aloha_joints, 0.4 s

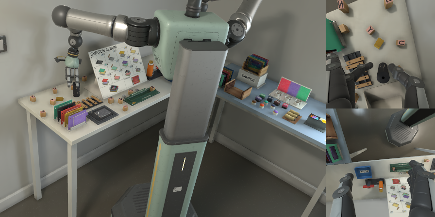R joints 137 45 -126 131 -69 23 51, 409 -219 365, 0 0 -100, -50 86 0, 126, tips 0 -75 145, 23 74 147, 0 74 147, -23 74 147. L joints 91 61 -119 88 -70 -5 -53, 477 487 122, -7 17 -98, 99 15 -5, 35, tips 0 27 144, 23 -98 133, 0 -25 146, -23 -100 132. Torso joints 856. Base. Camera -1231 642 1074, 77 -35 -54, -32 -94 15
[1.596, 1.058, -2.083, 1.543, -1.223, -0.091, -0.930, 0.27, 0.000, 0.027, 0.144, 0.023, -0.098, 0.133, 0.000, -0.025, 0.146, -0.023, -0.100, 0.132, 2.387, 0.781, -2.196, 2.294, -1.200, 0.408, 0.884, 1.00, 0.000, -0.075, 0.145, 0.023, 0.074, 0.147, 0.000, 0.074, 0.147, -0.023, 0.074, 0.147, 0.856, 0.000, 0.000, 0.000]

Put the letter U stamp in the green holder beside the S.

[1.490, 0.929, -2.114, 1.148, -1.109, 0.033, -1.183, 0.28, 0.000, 0.027, 0.144, 0.023, -0.102, 0.129, 0.000, -0.025, 0.146, -0.023, -0.103, 0.128, 2.389, 0.783, -2.196, 2.297, -1.201, 0.409, 0.886, 1.00, 0.000, -0.075, 0.145, 0.023, 0.074, 0.147, 0.000, 0.074, 0.147, -0.023, 0.074, 0.147, 0.856, 0.000, 0.000, 0.000]
